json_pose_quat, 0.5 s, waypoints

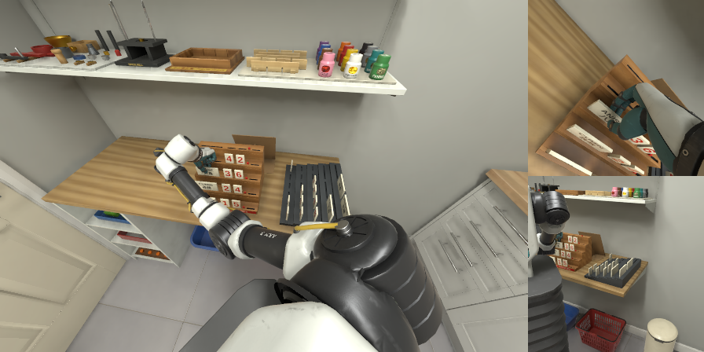R 621 -273 159, -3 -9 -100, 68 -73 4, 14, tips 15 32 124, 23 61 125, 6 61 125, -10 39 64, -22 39 59. Base. Head -45 46. Camera 50 -59 686, 49 -49 -72, -70 -71 0
{"arm": {"position": [0.621, -0.273, 0.159], "rotation": [0.034, 0.930, 0.364, -0.032], "gripper": 0.014, "thumb": [0.015, 0.032, 0.124], "index": [0.023, 0.061, 0.125], "middle": [0.006, 0.061, 0.125], "ring": [-0.010, 0.039, 0.064], "little": [-0.022, 0.039, 0.059]}, "base": [0.000, 0.000, 0.000], "head": [-0.781, 0.798]}

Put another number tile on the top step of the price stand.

{"arm": {"position": [0.595, -0.285, 0.203], "rotation": [0.034, 0.930, 0.365, -0.031], "gripper": 0.018, "thumb": [0.015, 0.030, 0.124], "index": [0.023, 0.063, 0.125], "middle": [0.006, 0.064, 0.125], "ring": [-0.010, 0.040, 0.066], "little": [-0.021, 0.039, 0.059]}, "head": [-0.779, 0.798]}
